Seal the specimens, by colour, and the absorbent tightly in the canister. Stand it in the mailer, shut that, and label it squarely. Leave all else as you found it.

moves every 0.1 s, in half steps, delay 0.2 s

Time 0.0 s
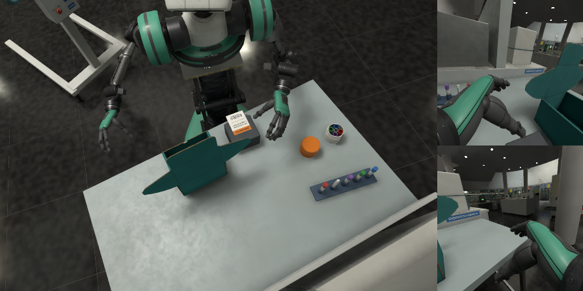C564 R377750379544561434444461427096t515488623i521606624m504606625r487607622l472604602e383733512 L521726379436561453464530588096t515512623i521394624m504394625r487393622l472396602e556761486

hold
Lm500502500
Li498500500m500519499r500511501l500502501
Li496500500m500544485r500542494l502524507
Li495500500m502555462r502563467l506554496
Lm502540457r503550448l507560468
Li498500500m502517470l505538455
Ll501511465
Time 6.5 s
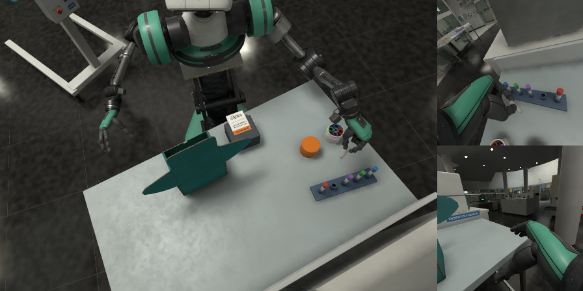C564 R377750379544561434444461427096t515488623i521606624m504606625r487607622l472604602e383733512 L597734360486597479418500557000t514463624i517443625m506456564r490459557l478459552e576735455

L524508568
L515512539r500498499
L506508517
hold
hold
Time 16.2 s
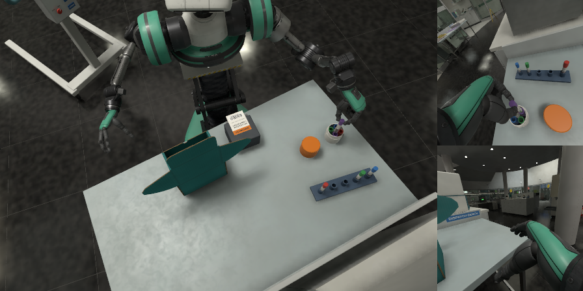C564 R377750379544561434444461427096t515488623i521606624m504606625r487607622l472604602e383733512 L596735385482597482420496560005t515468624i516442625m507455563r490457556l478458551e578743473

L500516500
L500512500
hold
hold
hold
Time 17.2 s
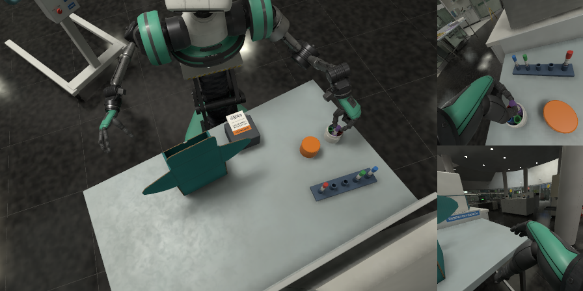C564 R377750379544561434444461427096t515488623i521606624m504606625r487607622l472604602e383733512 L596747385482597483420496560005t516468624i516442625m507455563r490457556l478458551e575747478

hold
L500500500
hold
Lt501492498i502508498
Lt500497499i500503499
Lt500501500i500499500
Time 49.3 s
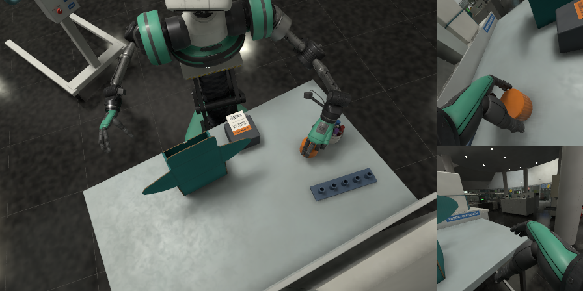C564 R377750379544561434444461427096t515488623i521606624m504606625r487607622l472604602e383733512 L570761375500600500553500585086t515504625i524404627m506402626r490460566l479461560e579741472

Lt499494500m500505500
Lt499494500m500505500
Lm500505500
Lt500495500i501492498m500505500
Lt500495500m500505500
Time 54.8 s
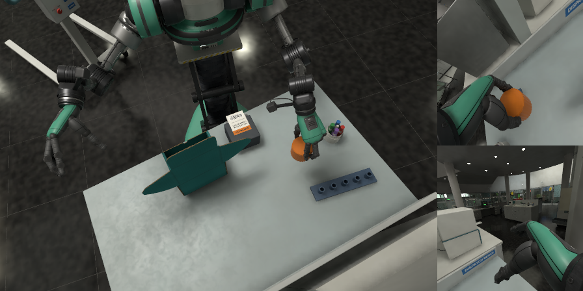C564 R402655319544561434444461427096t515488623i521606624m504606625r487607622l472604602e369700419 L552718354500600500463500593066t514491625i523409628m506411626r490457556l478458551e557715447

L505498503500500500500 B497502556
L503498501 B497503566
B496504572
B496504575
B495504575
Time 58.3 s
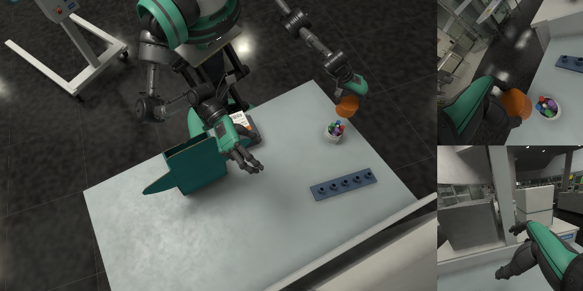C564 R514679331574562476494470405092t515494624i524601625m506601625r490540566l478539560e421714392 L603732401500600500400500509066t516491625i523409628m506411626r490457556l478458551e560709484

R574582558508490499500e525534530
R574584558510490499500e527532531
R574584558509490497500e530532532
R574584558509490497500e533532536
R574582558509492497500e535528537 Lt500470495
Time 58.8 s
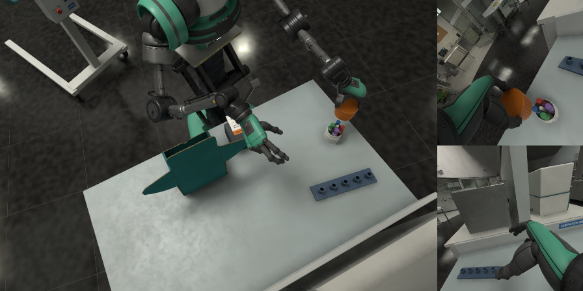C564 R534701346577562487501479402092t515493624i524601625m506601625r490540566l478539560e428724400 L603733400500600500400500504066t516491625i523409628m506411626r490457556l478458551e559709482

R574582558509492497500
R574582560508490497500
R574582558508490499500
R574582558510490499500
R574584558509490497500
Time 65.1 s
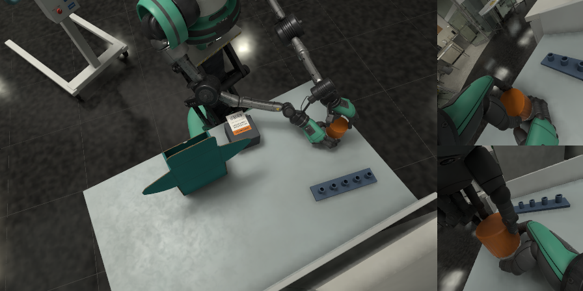C564 R595770389580557518522500402056t516513625i524583625m506584625r490543556l478542551e470727422 L596748389499600495400499504066t515491625i523409628m506412625r490457556l478458551e552708476

Rt501538490m500481496 L499504498506496500500t501470495i499505500m500517497
L501504497510494499500t500490500i500502501m500506500e499474479
L504502499508506497500t500501500i500499500m500499500
L506502500504520499500t501501500i500498500m500499500e519500519
L505502503500520500500t501501500m500498500
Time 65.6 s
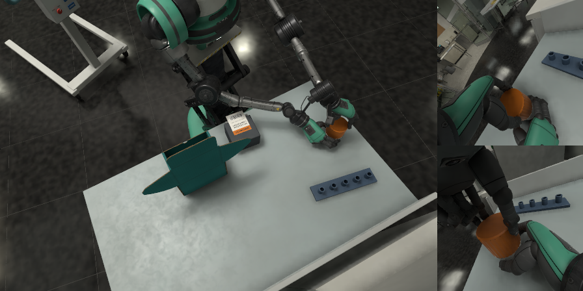C564 R595770389580557518522500402056t515513625i524583625m506584625r490543556l478542551e470726422 L596748389500600498400500502066t514492625i523410628m506411626r490457556l478458551e552706474

Lt501500500i500499500m500497500
Lt500501500m500496500
hold
Lt499500500i500491498m500503500r500503510l501503509
L500500500500494500500i500493498m500505500
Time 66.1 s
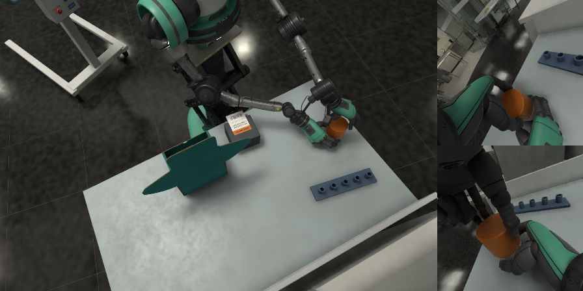C564 R595770389580557518522500402056t515512625i524583625m506584625r490543556l478542551e470726422 L597749389500600500401500513074t516496624i523408628m506408626r490457556l478458551e555707477

L500500500500490500500t499500500i500495498
L497498499500488500500m500505500
L499498498500496500500i501497498m500505500
L499500498500532500500i501496498m500501500
Rt500538490i499480497 L499500498500574500500t500498500i501492498
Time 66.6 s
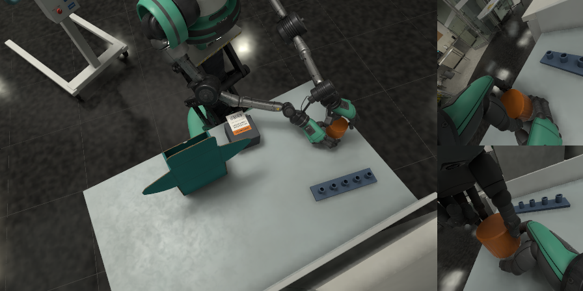C564 R595770389580557518522500402056t515512625i524583625m506584625r490543556l478542551e470726422 L597749389500600500400500507074t515497624i523404627m506412626r490460566l479462560e554706475

L501500502500596500500t500493500i500494498m500502499r500500499l500499499
L501500502501600502500t500489500i500498499m500505499r500500497l501500497
L501500502501600502500t500488500i500503501m500506499l501500497e542502556
L502498499498602501500t499488500i500504501m500508499r500500497l501499497
L502498499498602501500r500500497l501499497
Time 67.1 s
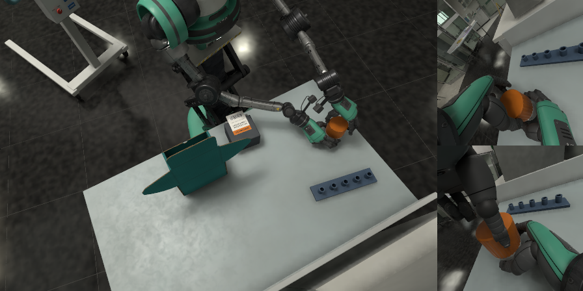C564 R595770389580557518522500402056t515513625i524583625m506584625r490543556l478542551e470726422 L596749389500600501421499561074t516495624i524400626m506413625r490460565l479461559e561711487

L503498501499602503500t498488500
L502498499499600503500r500500497l500500498
L504496499497594503500l500500498
L501496497496562501500r500499497l500500498
hold
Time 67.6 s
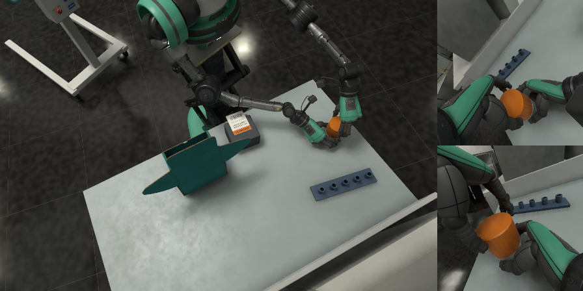C564 R595770389580557518522500402056t515513625i524583625m506584625r490543556l478542551e470726422 L596749389500600501499499600071t517494625i524404627m506414625r490460560l479460555e567706490

Lt496488499r500499498l500499498
hold
Lt497491500m500506500r500499499
L501498497500498500500t499497500m500502500r500500501l500500501
L501498497500488500500t500501500m500500499l500501501
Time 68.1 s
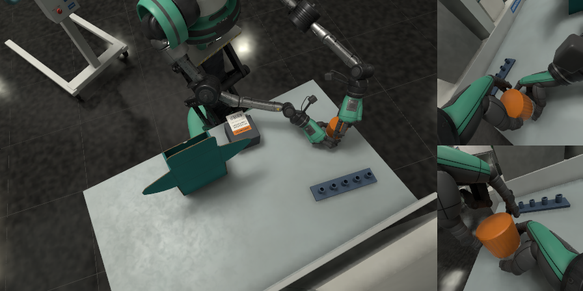C564 R595770389580558518522501402056t515513625i524583625m506584625r490543556l478542551e470726422 L596749389500600500526500597071t517494624i524404627m506413625r490459557l478459552e567702486

L502498499500456500500t500501500i500498500m500499500
L500498500500426500500t500501500m500498500
L498498501500410500500i500499500
L497500499500408500500i500503500
L499500498500406500500
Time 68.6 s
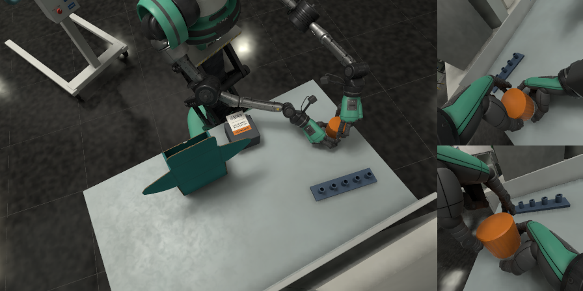C564 R595770389580557518522500402056t515513625i524583625m506584625r490543556l478542551e470727422 L597749389500600500497500600075t517497624i524402627m506412625r490459558l478460552e568706491

L497500497501406497500i500503500
L497500499501406497500t501499501i500504500
L497498499501406497500i500505500
L500498500502404499500i500505499
L500500500502410499500
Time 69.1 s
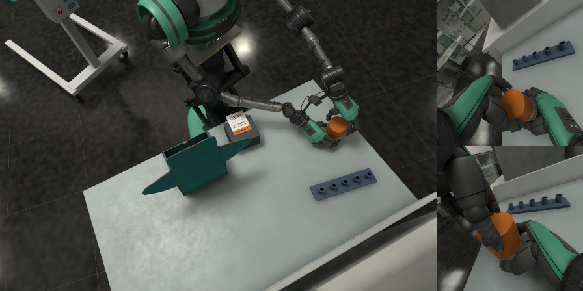C564 R595770389580557518522500403056t514513625i524583625m506584625r490543556l478542551e470727422 L596749389500600500425500566074t517498624i524407627m506411625r490459558l478460552e563711489

L500500500501442497500
L498500501
hold
Lt500499499
Rt502538490i498480497 Lt498500499m500503500r500501508l501501507
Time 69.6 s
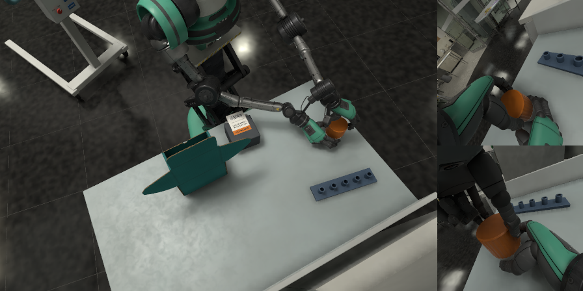C564 R595770389580557519522501403056t514513625i524583625m506584625r490543556l478542551e470727422 L597749389500600499401501512071t517497625i523412626m506411625r490459558l478460552e555707477

L499500498501496502500i500502499m500505500
L499500498501490502500t498502500m500505500
L500500500500488500500i500504500m500499500
L500500500500496500500i500505500m500499500
L500502500500532500500i500505500e522512529
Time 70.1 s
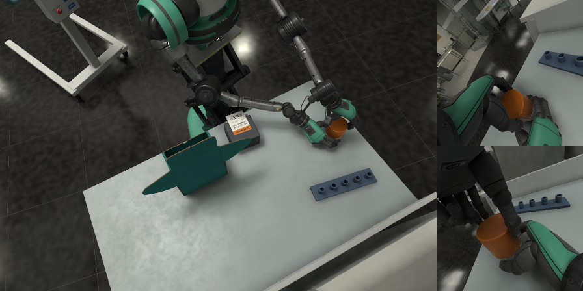C564 R595770389580557518522500403056t514513625i524583625m506584625r490543556l478542551e470727422 L596749389500600500400500509070t515498624i523414625m506413625r490460565l479461559e554706475

L500500500500572500500t500496500i500501500m500502500
L499502503501596502500t500491500i500503500m500505499r500500498l500499498
L499500503501602502500t500487500i500505500m500506499r500500497l501500497
L501500502498602501500i500507500l501500497
L500500500498602501500t499488500i499509499m500507499r500500497l501500497
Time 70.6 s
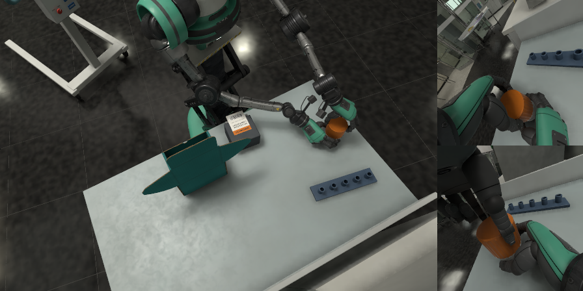C564 R595770389580557518522500402056t515513625i524583625m506584625r490543556l478542551e470726422 L596749389500600500411500546068t516497624i524415625m506414625r490460565l479461559e560710484

L503498501499600503500r500500497
L503498501499600503500i499508500m500507500r500500497l500500498
L503498501499600503500m500506500r500500497l500500498
L502498499498596501500
L502498499498562501500r500499498l500499498
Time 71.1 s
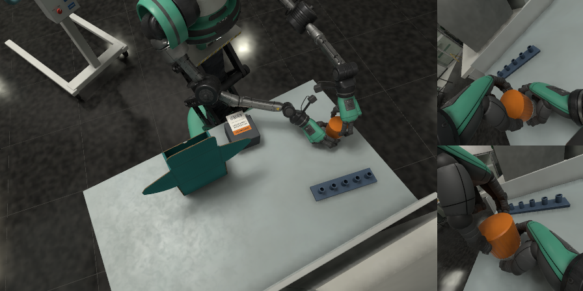C564 R595770389580557518522500402056t515512625i524583625m506584625r490543556l478542551e470726422 L596749389500600501481499598066t516497624i523416625m507415625r490460560l479461555e567708492

L502498499498526501500
hold
Lt498487500r499499499l500499499
L502498499500498500500t499490500i500505499m500504499
L502498499500496500500t500497500i500502500m500501500r500500499
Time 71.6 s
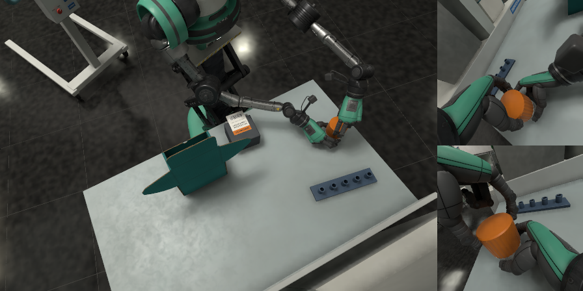C564 R595770389580557518522500402056t515513625i524583625m506584625r490543556l478542551e470726422 L596749389500600500526500596066t516497624i523416626m507416625r491459558l479460552e567701485

L500500500500486500500t500501500i500499500m500499500r501501501l500501501
L501500502502458499500t500501500i500499500m500499500
L501500502502426499500t500502500i499498500m500498500
L500500500500410500500t500502500i499498500m500498500
L498500501500406500500t500505500i499493500m500493500r500500501l501500501
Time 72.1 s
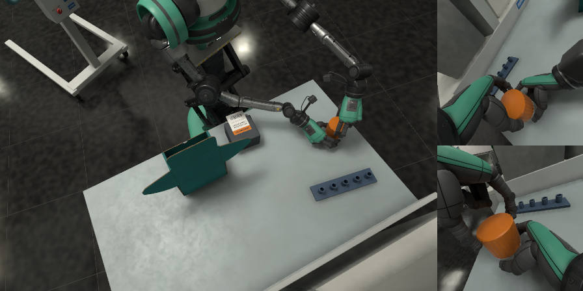C564 R595770389580558518522500403056t515512625i524583625m506584625r490543556l478542551e470726422 L596749389500600500513500599069t516499624i524415625m507414625r491460558l478460552e567704488

R500500500 L497500499500406500500t499502500i500493500m500493500r499500503l501501502
L499498496499406498500t499499500r499501504l500501505
L499500498499406498500
L497500499502406499500r500500502e468492447
L498500501502406499500r500500502l501500502
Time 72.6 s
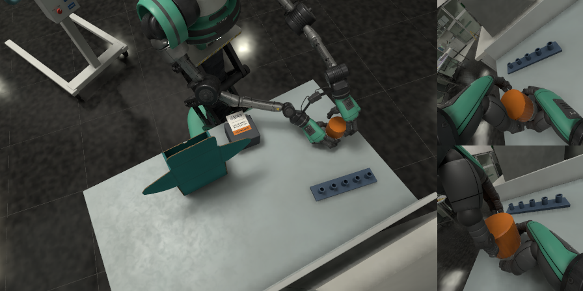C564 R595770389580557518522500402056t515512625i524583625m506584625r490543556l478542551e470726422 L597749389500600500436500577080t516502624i523407625m507407625r490460561l479461555e565710491

L500498500502412499500r500500502
L498498501502442499500r500500502l500500502
hold
Lr500499501
Lr500499501
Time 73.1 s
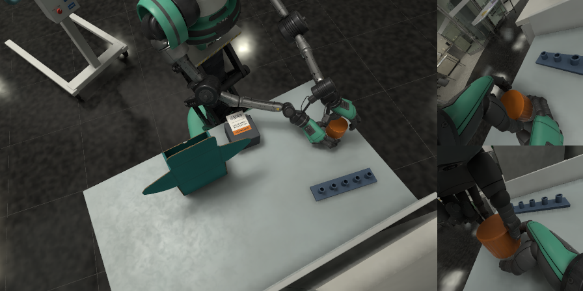C564 R595770389580557518522500403056t515512625i524583625m506584625r490543556l478542551e470727422 L597749388500600499401500514079t515500624i523407625m507406625r490461564l479461559e556707477

Lt500496500i500503500m499503500
L497500499500496500500t500494500i500505500m499505500
L497500499500490500500t500494500i500505500
L497500499500488500500t500494500i500505500m500505500
L497500499500496500500t500499500i500505500m500505500
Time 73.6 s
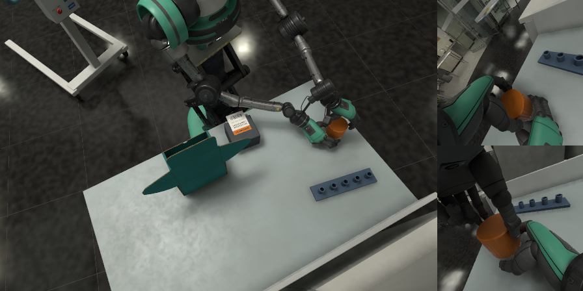C564 R595770389580557518522500402056t515512625i524583625m506584625r490543556l478542551e470727422 L596749389500600500401500512073t515497624i523409625m506409625r490460566l478461560e555706476

L500502500500532500500i501500500m501500500
L500502500501572502500t501494500i500501500m500502499
L501502502501596502500t500489500i500503500m500503499r500500498l501499498e548526575
L501500502500602500500t499486500i499506500m500505500r500500497
L501500502498602501500i500506500m500505500l501499497
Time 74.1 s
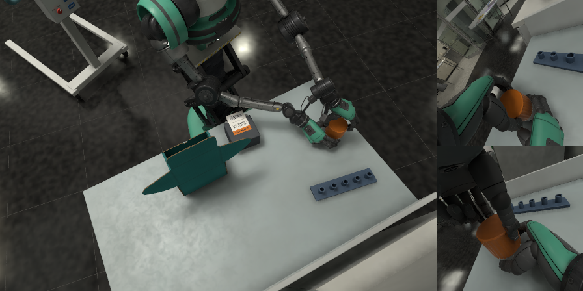C564 R595770389580557518522500402056t515513625i524583625m506584625r490543556l478542551e470727422 L596749388500600500405500530068t516495624i524412625m506412625r490460566l478461560e558709481

L502500499499600503500t499486500i500507500m500506500r500500497
L502500499499600503500r500500497l500500498
L502498499498602501500r500500497l500500498
L504498501498602501500i500505500r500500497l500500498
L504498499497594503500
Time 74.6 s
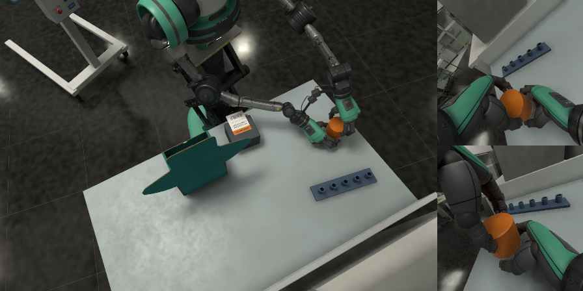C564 R595770389580557518522500402056t515513625i524583625m506584625r490543556l478542551e470726422 L596749389500600501464499593066t516494624i524414625m506413625r490460561l479460556e567709493

L501498497497562503500t498486499r500499497l500499498
hold
hold
Li499505500r499499499l500499498
Rt500537489i498479497m501481496 Lt498489500i499504500m500503500
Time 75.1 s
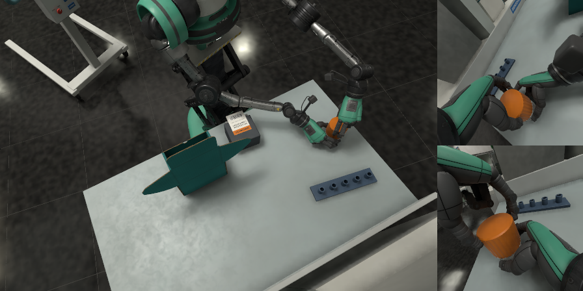C564 R595770389580557518522500402056t516513625i524583625m506584625r490543556l478542551e470726422 L596749389500600500526500597066t516494624i524414625m506413625r490459557l478459553e567701486

L499498498500496500500t499496500i500501500m500501500r500499500l501500500
L501498497500486500500t500501500i500499500m500499500r501501501l500501501
L502500499500456500500t500501500
L500500500500426500500t500501500i500498500m500498500
L498498501499410498500t500501500i500497500m500497500
L497498499499408498500t500505500i500493500m500494500r500500501l501500502
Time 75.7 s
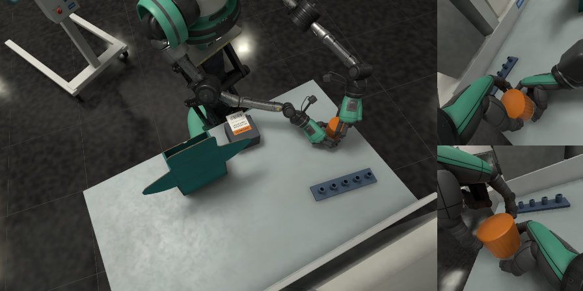C564 R595770389580557518522500402056t515512624i524583625m507584625r490543556l478542551e470726422 L596749389500600500512500599069t516497624i524413625m506412625r491459557l478459552e568704488

L499500498500406500500t500504500r500501503l500500503
L499500498500406500500r499501506l500501503
L499500498502406499500t499500500l500500503
L498500501502406499500t499499500r499499503e467492446
L498500501501406497500r500500502l500500502
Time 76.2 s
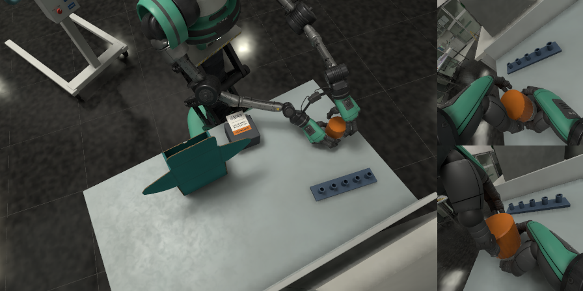C564 R595770389580557518522500403056t514512624i524583625m507584625r490543556l478542551e470726422 L596749389499600499436500577080t516502624i524406625m506406625r491460561l478460555e565710492

L500498500503412497500r500500502
L498498501504442499500r500500502l500500501
L498498501502476499500l501500501
hold
Rt502538490
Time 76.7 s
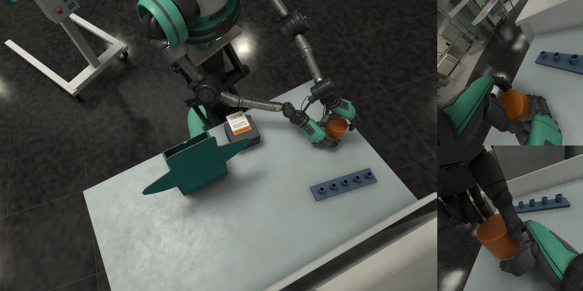C564 R595770389580557518522500403056t514512624i524583625m507584625r490543556l478542551e470726422 L596749388500600499401500514080t515501624i524406625m506406625r490460565l478460558e556706477

Lt500495500i499503500m500503500l500501501
L500500500502496499500t500493500i499505500m500505500
L500500500500490500500t500493500i500505500m500505500
L500500500500488500500t500494500i500505500m500505500
L500500500500496500500t500499500i500505500m500505500
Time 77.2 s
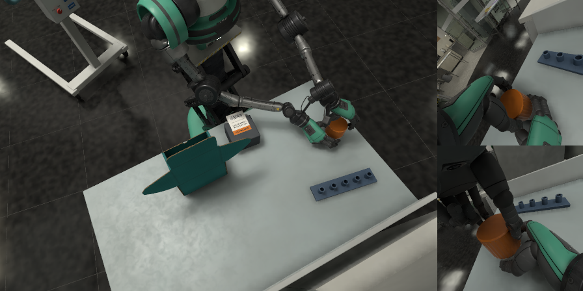C564 R595770389580557518522500402056t514512624i524583625m507584625r490543556l478542551e470726422 L596749389500600500401500511073t515497624i523409625m506409625r490460566l478461559e556706476

L500502500500532500500i500505500m500500499
L501502502501572502500t501495501i500501500m500501500
L501502502501596502500t500489500i500502500m500502500r500500498l501500499e550526576
Rt503538490m499481496 L501500502498602501500t500485500i500504500m500505500r500500497l501500497
L501500502498602501500i500505500m500506499
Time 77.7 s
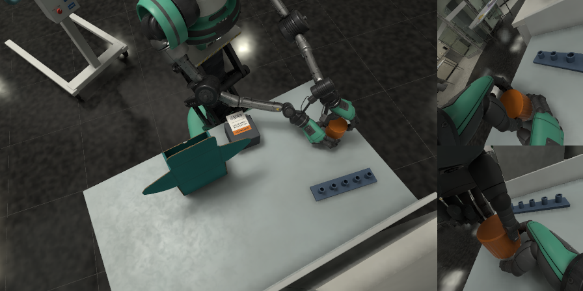C564 R595770389580557518522500402056t515512624i524583625m507584625r490543556l478542551e470726422 L596749389500600500405500530068t515495624i524413625m506411625r490460566l478461559e558708481

L502500499499600503500r500500497l501500497
L502500499499600503500r500500497
L502500499498600501500t499487500m500505500l500500498
L502500499498602501500r500500497l500500498
L502498499499596503500
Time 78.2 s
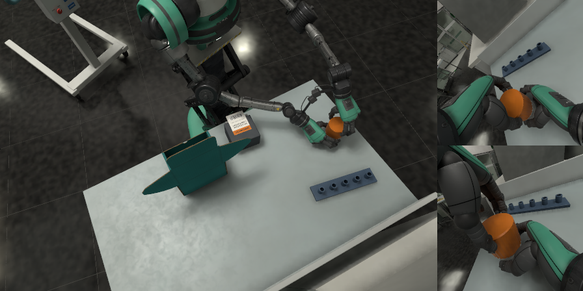C564 R595770389580558518522500402056t515512624i524583625m507584625r490543556l478542551e470727422 L596749389500600501464499593066t516494624i524413625m506412625r490460562l479461555e568708493

L501498497497562503500t498487499r500499497l500499498
hold
L497498499498504501500
Lr500499499l500499499
hold
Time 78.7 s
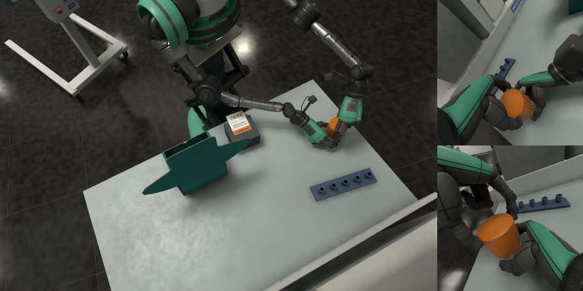C564 R595770389580557518522500402056t516512624i524583625m507584625r490543556l478542551e470727422 L596749389500600500526500597066t516494624i524414625m506412625r490460558l479460552e568701486

Lt498490500i500503500m500504499
L499498498500496500500t499497500i500501500m500501500
L501500497500486500500t500501500i500499500m500499500r500501500l500501501
L502500499500458500500t500501500i500498500m500498500
L500500500500426500500t500501500i500498500m500498500
